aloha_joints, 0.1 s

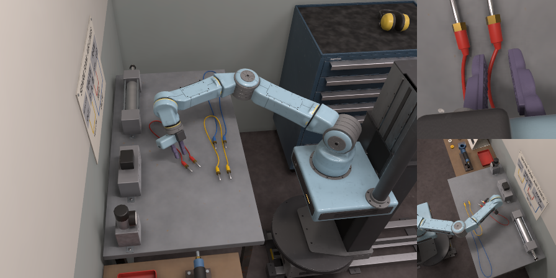R joints 39 78 86 65 -87 115 -133, 653 -34 43, -25 42 -87, 85 53 1, 21. Torso joints 453. Camera 693 922 1143, -10 -67 -73, -99 12 2
[0.679, 1.364, 1.498, 1.130, -1.512, 2.009, -2.324, 0.29, 0.453]

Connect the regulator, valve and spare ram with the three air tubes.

[0.684, 1.383, 1.507, 1.183, -1.511, 1.959, -2.266, 0.29, 0.453]
